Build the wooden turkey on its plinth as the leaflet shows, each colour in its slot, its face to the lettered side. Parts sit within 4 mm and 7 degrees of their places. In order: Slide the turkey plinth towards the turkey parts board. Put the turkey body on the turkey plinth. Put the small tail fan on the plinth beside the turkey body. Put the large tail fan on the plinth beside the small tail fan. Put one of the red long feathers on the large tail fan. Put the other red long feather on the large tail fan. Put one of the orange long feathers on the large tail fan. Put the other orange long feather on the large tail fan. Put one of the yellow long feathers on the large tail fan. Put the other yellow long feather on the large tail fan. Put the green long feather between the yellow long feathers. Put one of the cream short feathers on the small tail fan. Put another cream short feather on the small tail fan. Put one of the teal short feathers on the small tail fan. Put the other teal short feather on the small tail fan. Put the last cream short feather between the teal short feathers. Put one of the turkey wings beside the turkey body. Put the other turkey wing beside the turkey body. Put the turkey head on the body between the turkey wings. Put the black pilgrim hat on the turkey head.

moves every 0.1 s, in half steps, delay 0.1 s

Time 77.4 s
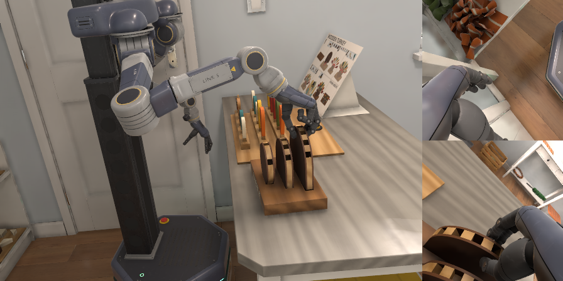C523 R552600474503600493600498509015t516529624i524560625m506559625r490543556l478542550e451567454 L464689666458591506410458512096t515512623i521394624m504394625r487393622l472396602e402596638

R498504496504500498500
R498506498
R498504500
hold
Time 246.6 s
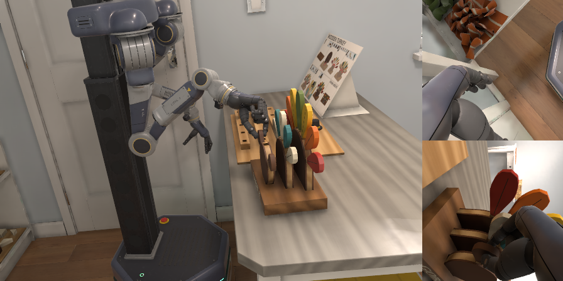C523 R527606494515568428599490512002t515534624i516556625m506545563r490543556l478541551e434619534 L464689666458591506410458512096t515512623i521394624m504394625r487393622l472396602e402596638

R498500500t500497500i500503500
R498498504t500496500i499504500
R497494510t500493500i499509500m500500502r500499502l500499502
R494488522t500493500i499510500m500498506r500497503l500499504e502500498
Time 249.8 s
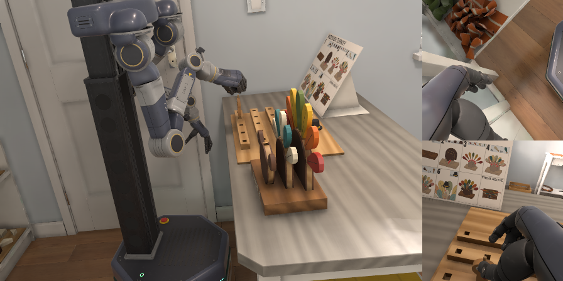C523 R518602597524582551597480487018t515523624i515570625m507543574r490540566l478539559e454619520 L464689666458591506410458512096t515512623i521394624m504394625r487393622l472396602e402596638

R500516498498500500500t500503500i499497500
R498534498t500505500i499496500
R498542498498502498500i500495500
R498540498t500504500i500495500
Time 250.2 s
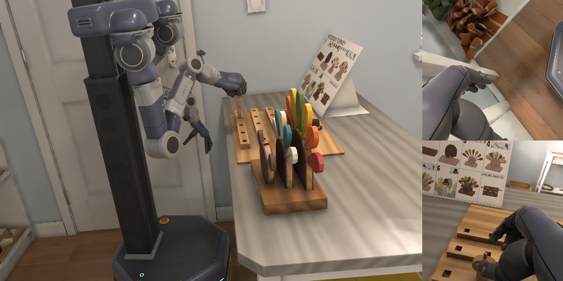C523 R518606597524583551597480487015t515526624i515568625m507543574r490540566l478539559e449619520 L464689666458591506410458512096t515512623i521394624m504394625r487393622l472396602e402596638

R498530500500500500500t500504500i501495500
R500518498t500504500i501495500
Rt500504500i501495500
Rt500504500i500495500
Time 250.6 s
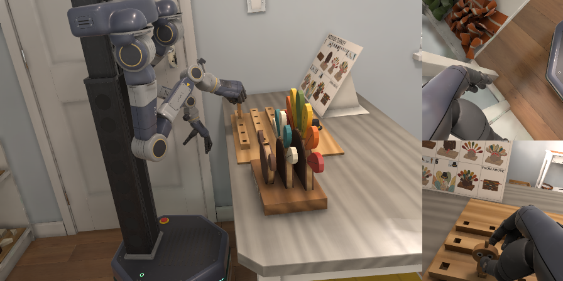C523 R518613597525583550597479487007t515531624i516562625m507543574r490540566l478539559e440620521 L464689666458591506410458512096t515512623i521394624m504394625r487393622l472396602e402596638

Rt500504500i500495500
Rt500502500i500495500
Rt500504498i501495498
Rt501510497i502490496m500500497r500501498l501500498
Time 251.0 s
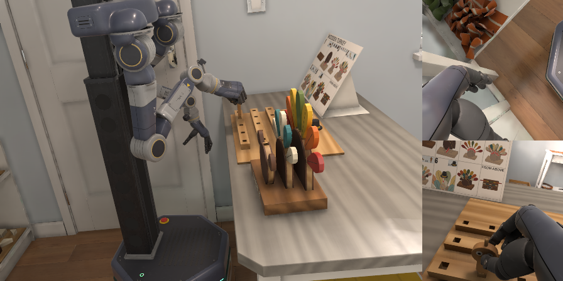C523 R518613597525583550597479487002t515533625i516558626m507543574r490540566l478539559e440620521 L464689666458591506410458512096t515512623i521394624m504394625r487393622l472396602e402596638

R500496500t501515495i502487494r500500497
R500490500i502488495m500500497r500500497l501500497
R498476500t501515495i502487495m500500497r500500497
R500464494m500500497r500500497l500500498
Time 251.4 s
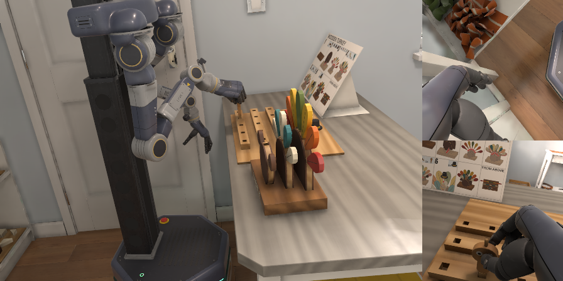C523 R518612597525583550597479487001t515534624i516556625m507544571r490540563l479539557e441620521 L464689666458591506410458512096t515512623i521394624m504394625r487393622l472396602e402596638

R511462465m500500497r500500497l500500498
R519466433
R522468413500498502500m500500497r500501497l500501498
R525466406500496502500
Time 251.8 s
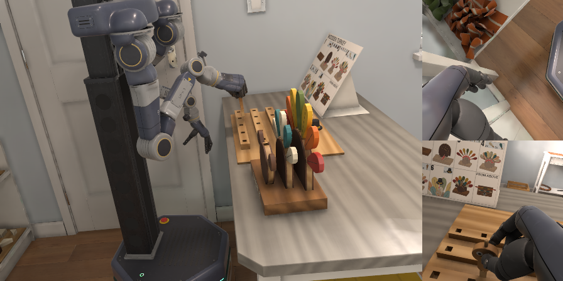C523 R520605589525583550597479487001t515535624i516556625m507544568r490540560l479540555e444620521 L464689666458591506410458512096t515512623i521394624m504394625r487393622l472396602e402596638

R525466404m500500497l500501498
R525468404500498502500m500500497r499501498l500501498
R525468404
R525468404500498502500
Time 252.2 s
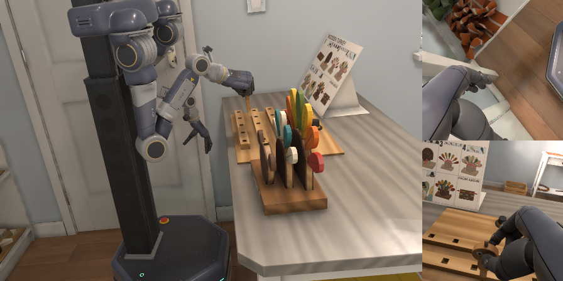C523 R525597568522583551598481489001t515535624i516556625m507544564r490541557l478541552e443620521 L464689666458591506410458512096t515512623i521394624m504394625r487393622l472396602e402596638

R523466403500496504500m500501499r500502499
R523468403
R521468403500498502500e550484447
R517466403502498502500
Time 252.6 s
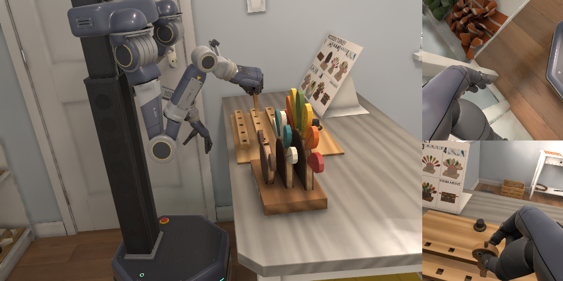C523 R531590547520584551598483491001t515535624i516556625m507545563r490543556l478541551e454618515 L464689666458591506410458512096t515512623i521394624m504394625r487393622l472396602e402596638

R513466401502496504500
R509466402
R501464404500498502500
R495464403500498502500
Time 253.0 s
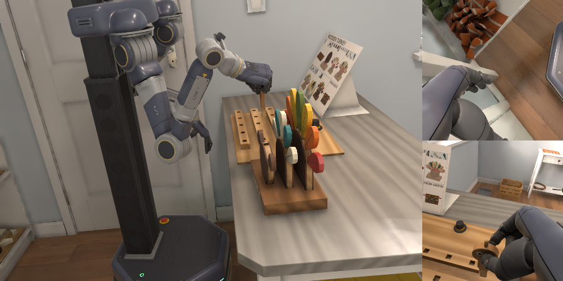C523 R534583525517584552599485493001t515535624i516556625m507545562r490543556l478541551e463613502 L464689666458591506410458512096t515512623i521394624m504394625r487393622l472396602e402596638

R493462403500496502500e515462431
R493462405500496502500e496454415
R493468403500498502500e476450412
R491476399500498502500e462450417
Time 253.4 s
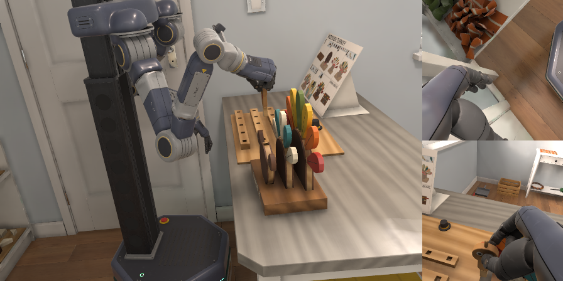C523 R533575504514584553599486495001t515535624i516556625m507545562r490543556l478541551e466605487 L464689666458591506410458512096t515512623i521394624m504394625r487393622l472396602e402596638

R489486399500498502500e453452426
R487498399500498502500e456460445
R487514409t503514496i502488496e468478470
R487528425500500502500
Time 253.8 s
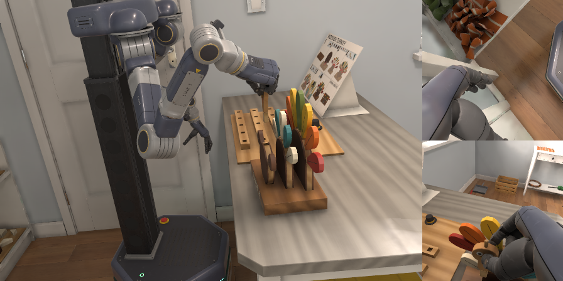C523 R531572481511584553599488497001t515535624i516556625m507545562r490543556l478541551e457595471 L464689666458591506410458512096t515512623i521394624m504394625r487393622l472396602e402596638

R493536455
R497536482
R498522498
R498506502498500500500
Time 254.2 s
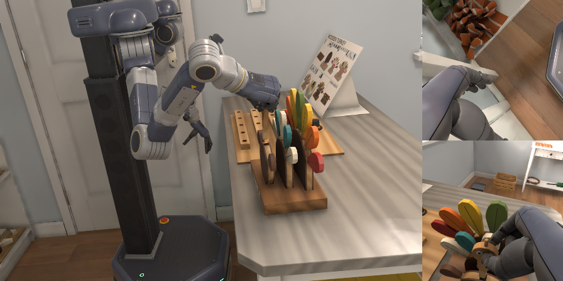C523 R529579470511584553599489497001t515535624i516557625m507545562r490543556l478541551e453595471 L464689666458591506410458512096t515512623i521394624m504394625r487393622l472396602e402596638

hold
hold
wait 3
R498496504
hold
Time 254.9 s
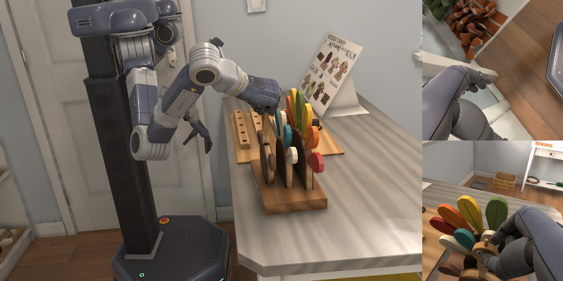C523 R529580470510584553599489497001t515535624i516557625m507545562r490543556l478541551e453596471 L464689666458591506410458512096t515512623i521394624m504394625r487393622l472396602e402596638

hold
hold
R498500502500500498500
R496502502500502494500
R494504502501504492500
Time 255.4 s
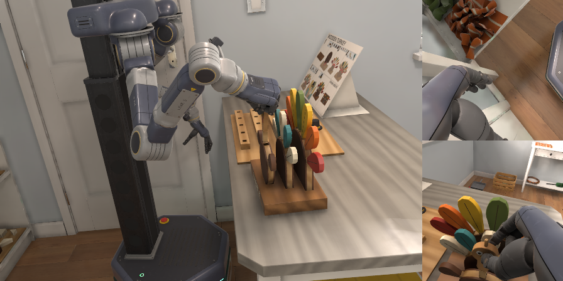C523 R529580470511584553599489498001t515535624i516557625m507545562r490543556l478541551e453596471 L464689666458591506410458512096t515512623i521394624m504394625r487393622l472396602e402596638

R496508502
R498510502
R500510500
R500510500
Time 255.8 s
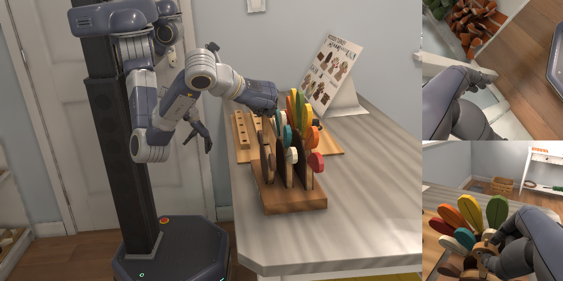C523 R528582470515584553599485496001t515535624i516557625m507545562r490543556l478541551e452599474 L464689666458591506410458512096t515512623i521394624m504394625r487393622l472396602e402596638

R498510502
R498510502
R498510502
R498510500
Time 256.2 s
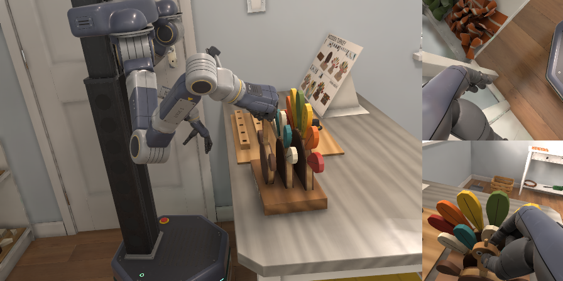C523 R528584470515584553599485496001t515535624i516557625m507545562r490543556l478541551e451600475 L464689666458591506410458512096t515512623i521394624m504394625r487393622l472396602e402596638

R498508500
R500508502
R500510502
R498510502
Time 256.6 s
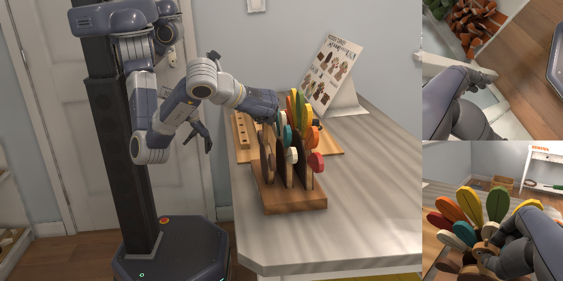C523 R528587470515584553599485496001t515535624i516557625m507545562r490543556l478541551e451601476 L464689666458591506410458512096t515512623i521394624m504394625r487393622l472396602e402596638

R498510502
R500506502
hold
R498498502
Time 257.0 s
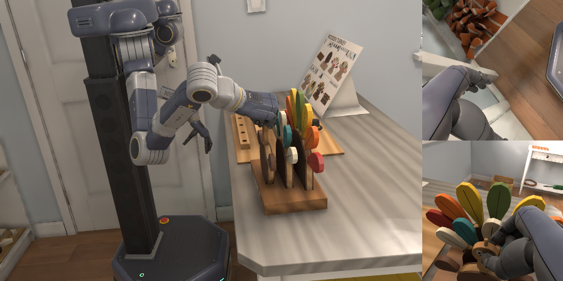C523 R528589470515584553599485496001t516535624i516557625m507545562r490543556l478541551e450602477 L464689666458591506410458512096t515512623i521394624m504394625r487393622l472396602e402596638

hold
hold
Rt501513496i503486495
hold
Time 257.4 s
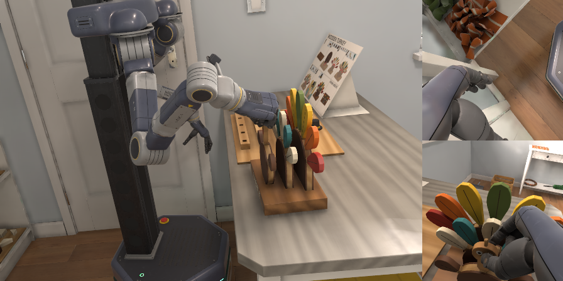C523 R528588470515584553599485496001t516535624i516557625m507545562r490543556l478541551e450602477 L464689666458591506410458512096t515512623i521394624m504394625r487393622l472396602e402596638

hold
R500500500t500507498i500493498
Rt500501500i499500500
Rt500499500i499501500
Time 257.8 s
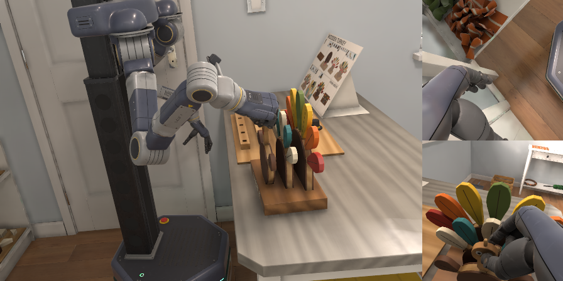C523 R528589470515584553599485496001t516535624i517557626m507545562r490543556l478541551e450602477 L464689666458591506410458512096t515512623i521394624m504394625r487393622l472396602e402596638

Rt500497500i500502500
R498496502t500496500i500503500
R498486502t500492500i499509500m500500502r500499502l500499502
R494462502t500485500i499516500m500497504r500496503l500499504
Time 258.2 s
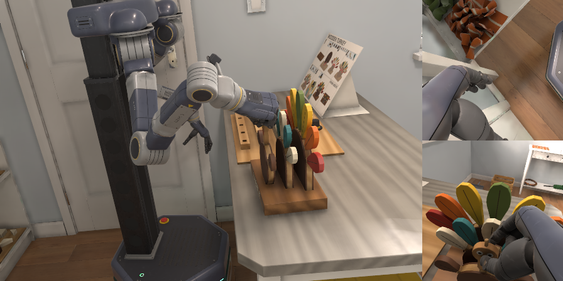C523 R528588470515584553599485496007t516531624i516561626m507545562r490543556l478541551e450602477 L464689666458591506410458512096t515512623i521394624m504394625r487393622l472396602e402596638

R492442505t500484500i499518500m500500505r500499505l500499503
R502444524496500500500m499500506r500499503l501499505
R517456547494500500500m499500506r500501505
R531464572492500499500m500500506l501499504
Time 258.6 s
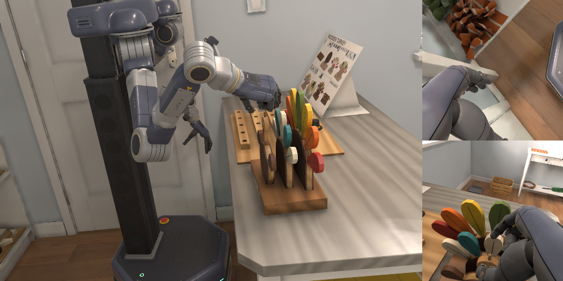C523 R529577473515585551599485496032t515515625i515579626m506544569r490541561l478540557e453598473 L464689666458591506410458512096t515512623i521394624m504394625r487393622l472396602e402596638

R540466587490500499500m500500504r500501503l500500502
R545478596488500499500r500500502l500500501e536486499
R547494596488500499500
R547514594488500499500r500499501
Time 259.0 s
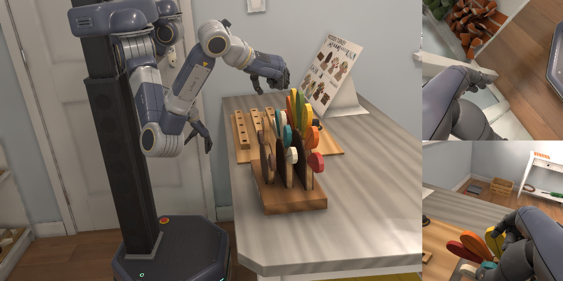C523 R538572492515589544599485497033t515514624i515580626m506544574r490541565l478539559e460595472 L464689666458591506410458512096t515512623i521394624m504394625r487393622l472396602e402596638

R548530590486500499500r500499501
R548542586486500499500
R546548584486500499500
R546550582484500499500
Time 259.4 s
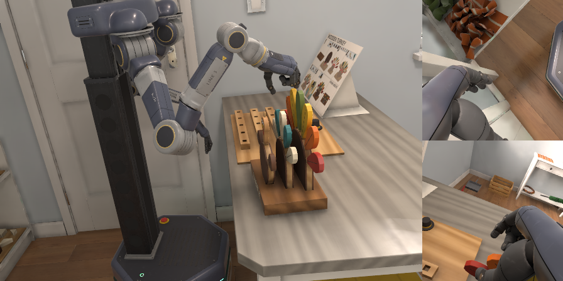C523 R549580511515593535599485499033t515514624i515580626m506544574r490540566l478539559e468596477 L464689666458591506410458512096t515512623i521394624m504394625r487393622l472396602e402596638

R548548582484500499500e532502524
R548546582486500499500e536498525
R548546582486500497500e542496529
R548548582484500497500
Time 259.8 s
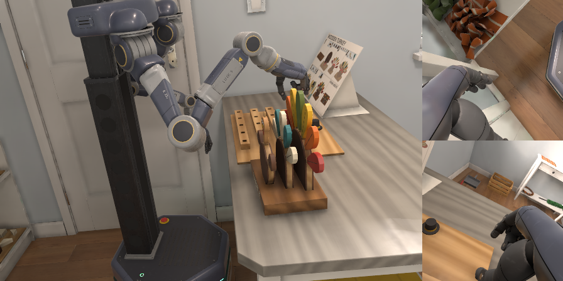C523 R560591529514596524599485501033t516514624i515580626m506544574r490540566l478539559e476597483 L464689666458591506410458512096t515512623i521394624m504394625r487393622l472396602e402596638

R548550582484502499500
R548554580486502499500
R547558576488500499500
R545562571488500499500
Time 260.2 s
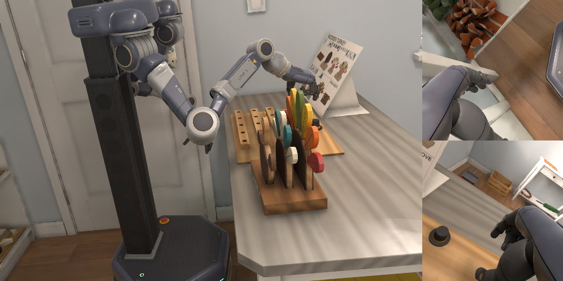C523 R571603546515598512599485503033t515514624i515580626m506544574r490540566l478539559e486596492 L464689666458591506410458512096t515512623i521394624m504394625r487393622l472396602e402596638

R545564569488502497500e537488545
R543566567488502497500
R538566561490500499500
R529554544492500499500
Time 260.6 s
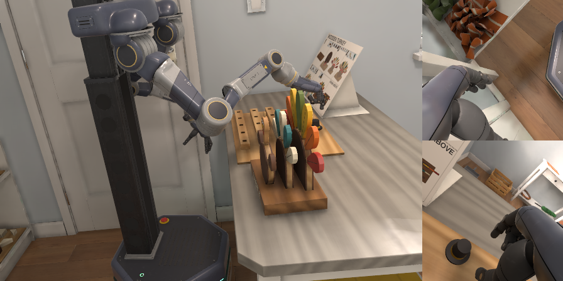C523 R581617562515599503599485504033t516514624i515580626m506544574r490540566l478539559e495593502 L464689666458591506410458512096t515512623i521394624m504394625r487393622l472396602e401596638

R518538527
R507518511
R500504502
R498500498
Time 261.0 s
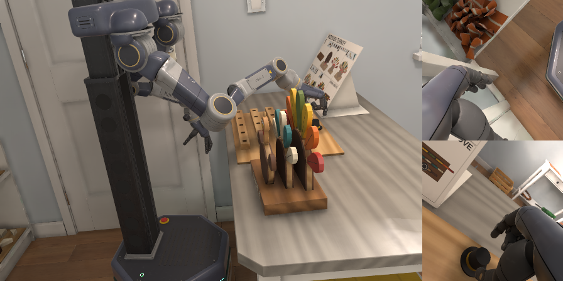C523 R585624567516599501599484504033t516514624i515580626m506544574r490540566l478539559e498593509 L464689666458591506410458512096t515512623i521394624m504394625r487393622l472396602e401596638

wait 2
R498498498498500500500
R498504498t500505500i500495500
R498516498
R498524496t500505500i500494500
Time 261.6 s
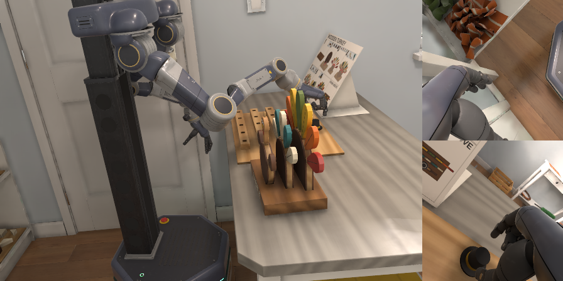C523 R585625567516599500599484504032t516514625i515579626m506544574r490540566l478539559e498593509 L464689666458591506410458512096t515512623i521394624m504394625r487393622l472396602e402596638

R498526498t500504500i500493500
R498520498t500504500i500493500
R498514500t500504500i500493500
Rt499504500i500492500
